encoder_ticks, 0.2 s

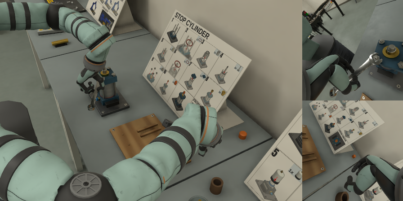R joints 63 76 -62 90 94 -49 24, 584 -344 108, 0 0 -100, 94 34 0, 6, tips 15 26 91, 15 53 92, 6 36 62. L joints 82 26 -66 97 145 -137 -65, 400 16 122, 31 -9 -95, 85 -42 31, 3, tips 15 -27 91, 15 -47 92, 5 -38 53. Torso joints 235. Camera 221 -711 687, 36 68 -64, 88 -47 0
2762,2918,1340,3076,3117,1486,2324,6,15,26,91,15,53,92,6,36,62,2980,2341,1299,3150,3696,488,1312,3,15,-27,91,15,-47,92,5,-38,53,235

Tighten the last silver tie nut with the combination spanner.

2764,2921,1341,3080,3118,1485,2327,6,15,25,90,15,53,92,6,36,63,3000,2354,1275,3173,3695,511,1269,0,16,-34,88,16,-42,90,5,-38,53,233
